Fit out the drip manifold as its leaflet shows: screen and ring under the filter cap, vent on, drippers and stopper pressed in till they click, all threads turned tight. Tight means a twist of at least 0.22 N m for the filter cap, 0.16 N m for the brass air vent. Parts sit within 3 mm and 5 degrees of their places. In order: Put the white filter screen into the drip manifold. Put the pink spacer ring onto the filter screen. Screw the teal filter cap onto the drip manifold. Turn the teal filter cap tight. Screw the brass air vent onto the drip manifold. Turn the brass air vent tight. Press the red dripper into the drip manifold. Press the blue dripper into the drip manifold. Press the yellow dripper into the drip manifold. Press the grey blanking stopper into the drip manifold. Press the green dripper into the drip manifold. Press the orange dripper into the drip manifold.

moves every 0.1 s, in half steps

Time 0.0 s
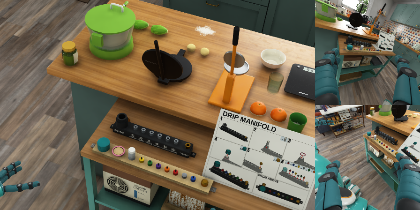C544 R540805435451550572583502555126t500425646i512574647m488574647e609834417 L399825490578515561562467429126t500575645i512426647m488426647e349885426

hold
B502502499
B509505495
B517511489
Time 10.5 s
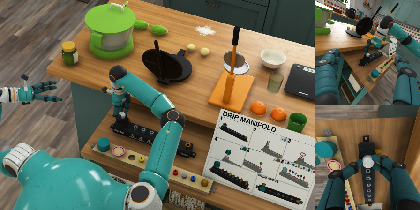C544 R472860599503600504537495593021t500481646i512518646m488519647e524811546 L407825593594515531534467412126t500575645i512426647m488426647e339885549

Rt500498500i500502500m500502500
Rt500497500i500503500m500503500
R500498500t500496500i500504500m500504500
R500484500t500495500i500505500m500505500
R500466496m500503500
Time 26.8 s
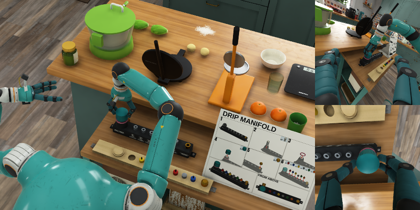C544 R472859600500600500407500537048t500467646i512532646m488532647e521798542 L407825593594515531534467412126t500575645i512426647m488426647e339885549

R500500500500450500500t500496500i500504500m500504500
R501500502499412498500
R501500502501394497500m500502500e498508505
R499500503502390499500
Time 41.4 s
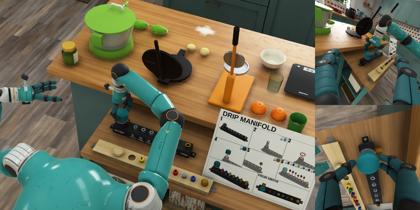C544 R472860600500600500541500591053t500465645i512534646m488534647e523812546 L407825593594515531534467412126t500575645i512426647m488426647e339885549

R502498499502398499500i500496500
R500500500499436498500t500505500i500496500m500495500
Rt500500501i500496500m500501500
R500500500t500506499m500496499
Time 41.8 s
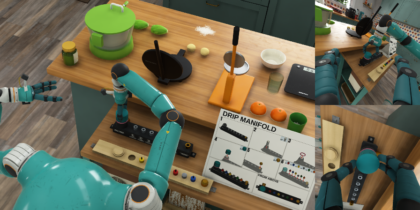C544 R472860600500600500504500600048t500467646i512531646m488532647e523813546 L407825593594515531534467412126t500575645i512426647m488426647e339885549

R500500500500510500500t500519495i500488498m500486497
R500500500501550502500t500531488i500479494m500477493
R500500500501592502500t500532487i500476493m500475493
R498500501501612502500t500533487i500475492m500473492
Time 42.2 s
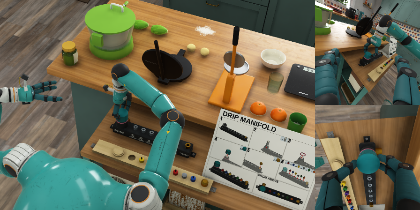C544 R472860600500600500539500592044t500470645i512530646m488531646e523812546 L407825593594515531534467412126t500575645i512426647m488426647e339885549

R499500503500616500500t500532487
R501500502498616501500
R500500500499616503500
R500500500501616502500e499488498
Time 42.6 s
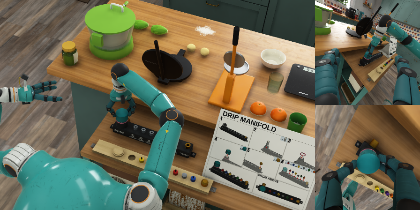C544 R472860600500600500598500517044t500470645i512530646m488531646e523811546 L407825593594515531534467412126t500575645i512426647m488426647e339885549

R500500500501616502500
R500500500499616503500
R500500500499616503500
R500500500501616502500
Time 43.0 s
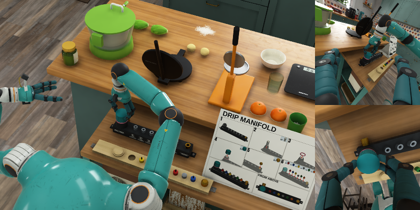C544 R472860600501600500576499435044t500470645i512530646m488531646e522809545 L407825593594515531534467412126t500575645i512426647m488426647e339885549

R499500498501616502500
R499500498501616502500
R499500498501616502500e502486495
R499500498501616502500
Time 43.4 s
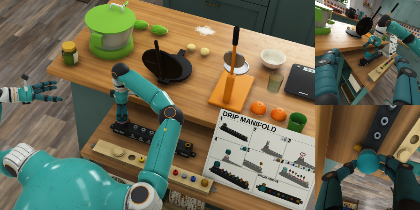C544 R472860600501600499498499400044t500470645i512530646m488530646e522807545 L407825593594515531534467412126t500575645i512426647m488426647e339885549

R499500498501616502500
R499500498503616501500
R499500498503614501500
R497500499501614502500
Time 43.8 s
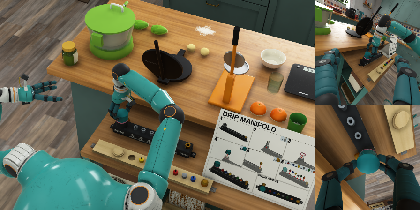C544 R473860600500600499422499437044t500470645i512530646m488530646e522804544 L407825593594515531534467412126t500575645i512426647m488426647e339885549

R497500499501608502500
R498500501502568499500
R498500501502526499500
hold
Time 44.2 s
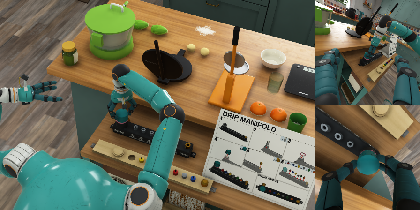C544 R473860599500600500404500473043t500470645i512528646m488531646e523803543 L407825593594515531534467412126t500575645i512426647m488426647e339885549

Ri500478493
Rt500525492i500483496m500479495
R499500507500502500500t500509498i500494499m500493499
Rt500499500i500501500m500501500
R498500505502502499500t500498500i500502500m500502500
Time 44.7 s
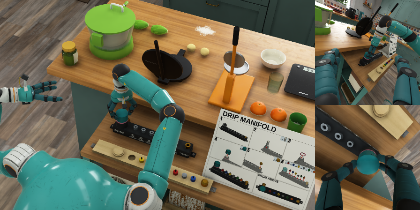C544 R473860599500600499404499472045t500468645i512529646m488532647e523803543 L407825593594515531534467412126t500575645i512426647m488426647e339885549

R498496505t500497500i500503500m500503500
R500478504t500497500i500503500m500504500e492482497
R502460499500496500500t500499500i500501500m500496500
R518456485500474500500m500494500
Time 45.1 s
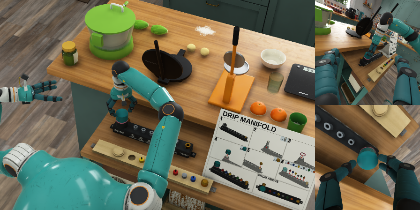C544 R472856600500600500404500472052t500465645i512532646m488535647e522800543 L407825593594515531534467412126t500575645i512426647m488426647e339885549

R537466470500450500500t500505500i500497500m500496500
R554484454499424498500t500518496i500486498m500489498
R565500444499408498500t500505500i500496500m500495500
R569508443499402498500t500504501i500496501
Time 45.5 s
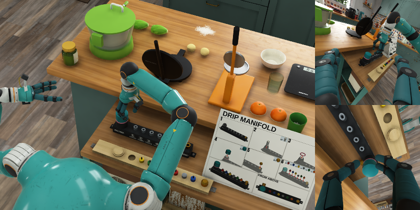C544 R483851591500600500432500427032t500476643i512525645m488525646e536798537 L407825593594515531534467412126t500575645i512426647m488426647e339885549

R568508441499400498500t500503500i500497500m500496500
R568508441497400499500t500517495i500487497m500487497
R570508442497400499500t500503500i500497500m500497500
R570508442500400500500t500496502i500502501m500503501
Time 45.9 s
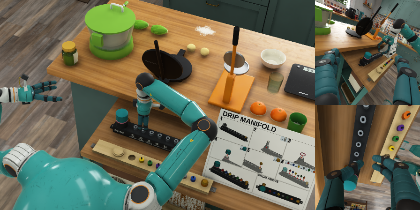C544 R499853578500600500501500400017t500484642i512518645m488517645e553803526 L407825593594515531534467412126t500575645i512426647m488426647e339885549

R568508441500400500500e563514436
R568508441499400498500i500504501e556512435
R568508441499400498500e553516432
R570508442499400498500t500499500e550518427
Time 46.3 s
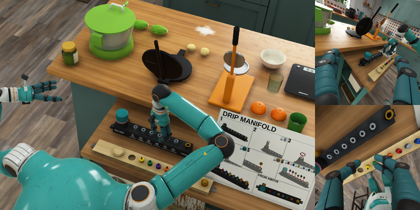C544 R514855565500600501570501429031t500475646i512524646m488524647e566806511 L407825593594515531534467412126t500575645i512426647m488426647e339885549

R572510441499400498500e544516423
R570510440499400498500e540514418
R568512441499400498500e534510415
R569514443499400498500
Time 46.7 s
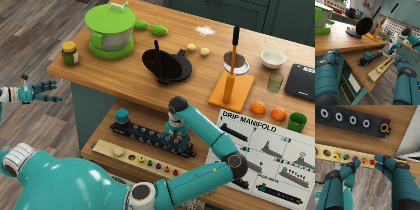C544 R528857554500600501599500487032t500475646i512524647m488524647e576809493 L407825593594515531534467412126t500575645i512426647m488426647e339885549

R569514443497400499500
R569516443499398498500
R569518443499398498500
R567518444499402498500
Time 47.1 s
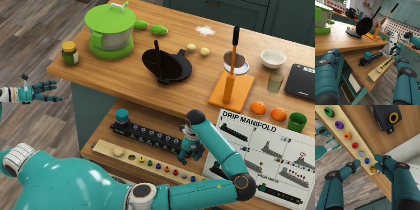C544 R546861539500600500575500567032t500475646i512524647m488524647e579810472 L407825593594515531534467412126t500575645i512426647m488426647e339885549

R564518447500406500500
R555522456500414500500
R542530466499428498500
R527538477499458498500
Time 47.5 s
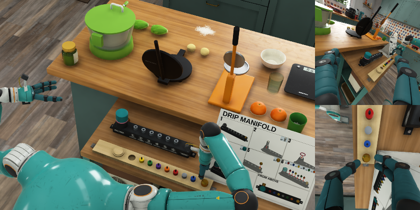C544 R558866529500600500520500598032t500475646i512524647m488524647e578808457 L407825593594515531534467412126t500575645i512426647m488426647e339885549

R512542488500484500500
R505528496
R502510499
hold
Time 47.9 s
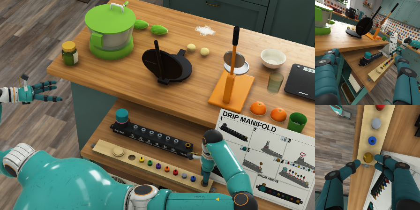C544 R559872528500600500513500599032t500475646i512524647m488524647e577808455 L407825593594515531534467412126t500575645i512426647m488426647e339885549

hold
R501514502
R503528501
R503532501
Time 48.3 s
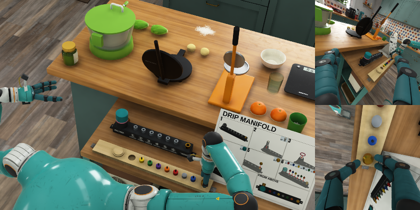C544 R560876528500600500513500599032t500475646i512524647m488524647e578809455 L407825593594515531534467412126t500575645i512426647m488426647e339885549

R500528500t500504500i500496500m500496500
R500518500t500505500i500495500m500495500
R500510500t500505500m500495500
Rt500505500i500495500m500495500
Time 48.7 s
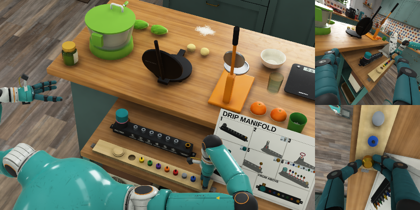C544 R560879528500600500513500599023t500479646i512520647m488520647e578810456 L407825593594515531534467412126t500575645i512426647m488426647e339885549

Rt500505500i500495500m500495500
Rt500500499i500498500m500495500
R500496500t500505498i500496499m500496499
R500478500t500514494i500490496m500490496
R497456503t500523490i500484493m500485493
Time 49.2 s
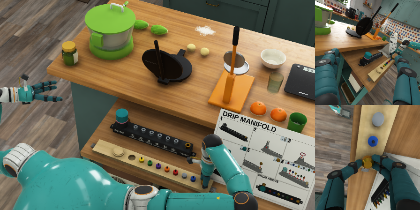C544 R560879528500600500513500599021t500480645i512518647m488518647e578809455 L407825593594515531534467412126t500575645i512426647m488426647e339885549

R487438519t500524489i500483493m500483492
R472432541m500482493
R456454564e511510583
R444484580t500522490
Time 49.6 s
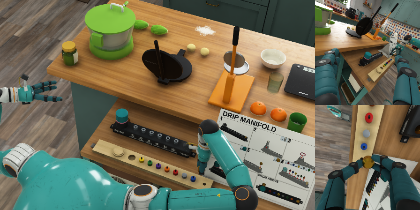C544 R554865536499600500514500599018t500482645i512517646m488517646e579810465 L407825593594515531534467412126t500575645i512426647m488426647e339885549

R443496592
R451500595
R470502599
R485502599
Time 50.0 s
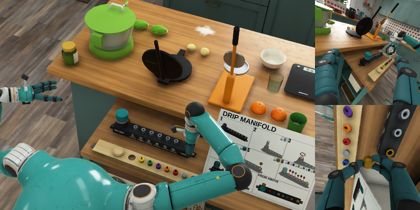C544 R543865557499600500513500599018t500482645i512517646m488517646e578815491 L407825593594515531534467412126t500575645i512426647m488426647e339885549

R499502580e477506572
R507502558
R505500531
hold
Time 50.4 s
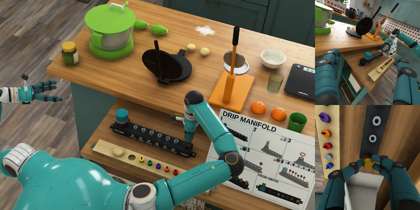C544 R543865570499600499514501599018t500482645i512517646m488517646e574817502 L407825593594515531534467412126t500575645i512426647m488426647e339885549

hold
hold
hold
R500510500
